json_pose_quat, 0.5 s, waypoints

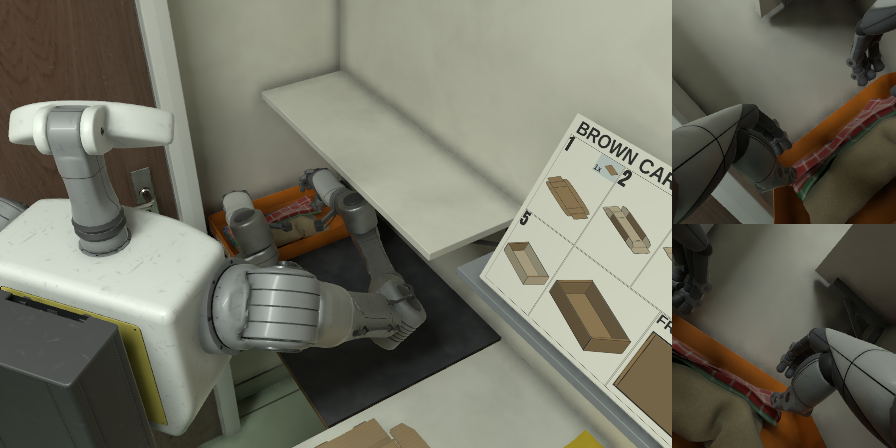R 778 5 91, 42 48 -77, 51 58 64, 31, tips 15 27 134, 25 74 135, 7 74 135, -11 75 131. L 632 128 90, 37 32 -87, -66 -57 -49, 28, tips 15 -29 134, 25 -72 135, 6 -73 135, -11 -73 131. Base. Camera -462 -523 1108, 72 27 -64, 34 -94 -1
{"right": {"position": [0.778, 0.005, 0.091], "rotation": [0.119, 0.329, 0.882, 0.317], "gripper": 0.031, "thumb": [0.015, 0.027, 0.134], "index": [0.025, 0.074, 0.135], "middle": [0.007, 0.074, 0.135], "ring": [-0.011, 0.075, 0.131]}, "left": {"position": [0.632, 0.128, 0.090], "rotation": [0.232, -0.879, 0.403, -0.107], "gripper": 0.028, "thumb": [0.015, -0.029, 0.134], "index": [0.025, -0.072, 0.135], "middle": [0.006, -0.073, 0.135], "ring": [-0.011, -0.073, 0.131]}, "base": [0.000, 0.000, 0.000]}

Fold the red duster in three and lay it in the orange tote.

{"right": {"position": [0.768, -0.006, 0.100], "rotation": [0.123, 0.328, 0.876, 0.331]}, "left": {"position": [0.623, 0.118, 0.096], "rotation": [0.228, -0.876, 0.411, -0.107], "middle": [0.007, -0.073, 0.135], "ring": [-0.011, -0.072, 0.131]}}
